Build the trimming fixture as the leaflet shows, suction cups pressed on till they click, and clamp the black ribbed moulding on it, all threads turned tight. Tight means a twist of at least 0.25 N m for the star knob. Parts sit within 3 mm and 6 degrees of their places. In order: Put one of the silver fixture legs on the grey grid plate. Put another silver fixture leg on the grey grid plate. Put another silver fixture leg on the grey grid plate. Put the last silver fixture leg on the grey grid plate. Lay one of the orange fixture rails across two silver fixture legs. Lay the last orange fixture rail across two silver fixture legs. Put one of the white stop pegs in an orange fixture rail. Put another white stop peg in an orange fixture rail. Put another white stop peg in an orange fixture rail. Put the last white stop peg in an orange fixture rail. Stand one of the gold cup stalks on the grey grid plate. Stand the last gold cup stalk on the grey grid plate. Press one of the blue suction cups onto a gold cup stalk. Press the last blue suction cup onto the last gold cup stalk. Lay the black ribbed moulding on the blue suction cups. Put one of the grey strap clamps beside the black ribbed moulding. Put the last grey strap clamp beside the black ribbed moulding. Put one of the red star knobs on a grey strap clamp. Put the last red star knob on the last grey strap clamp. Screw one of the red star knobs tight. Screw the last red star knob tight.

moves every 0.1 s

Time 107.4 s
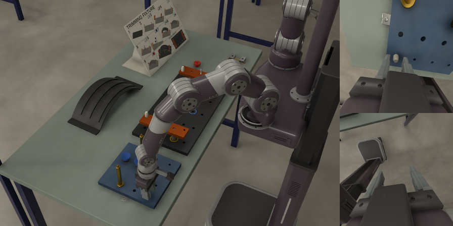C544 R640755644500600500545500589074e622645603 L474819469500600500545500589034e506701479

L500512500
L501504500
hold
hold
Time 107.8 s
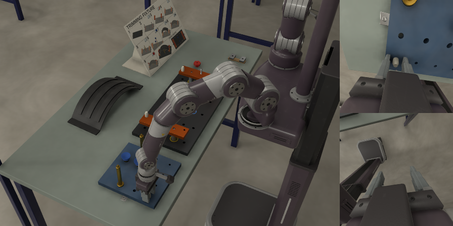C544 R640755644500600500545500589074e622645603 L474823469500600500545500589034e506704479

hold
L500499500500500500465
hold
hold
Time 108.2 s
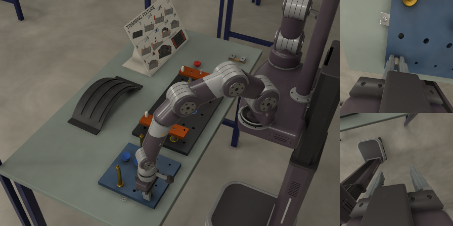C544 R640755644500600500545500589074e622645603 L474822469500600500545500589015e506704479

hold
hold
hold
L501488501
L502477502
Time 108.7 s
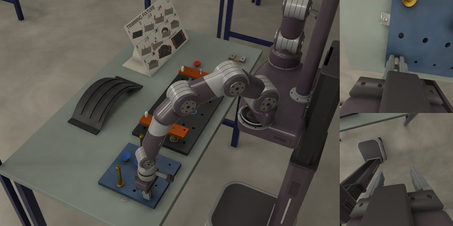C544 R639755644500600500545500589074e622645603 L474820469500600500545500589014e506702479

L507471512
L513473525
L518479537
L521486544e509480528
